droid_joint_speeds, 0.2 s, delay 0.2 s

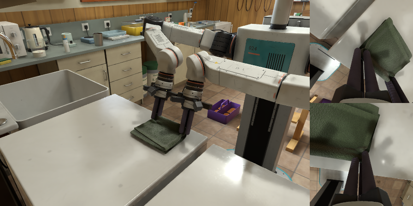R joints 118 61 61 124 -75 -84 28, 565 -243 33, 33 -1 -95, 82 -50 29, 10. L joints 89 12 93 100 -71 -116 6, 565 -97 34, 33 4 -94, 82 -50 27, 10. Torso joints 643. Camera 1100 282 488, -63 -63 -46, -70 72 -2

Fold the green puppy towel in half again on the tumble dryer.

[0.01, -0.01, -0.02, 0.00, 0.02, -0.02, 0.02, 0.95, -0.01, 0.01, 0.01, -0.02, 0.05, 0.01, -0.05, 0.95, 0.000]
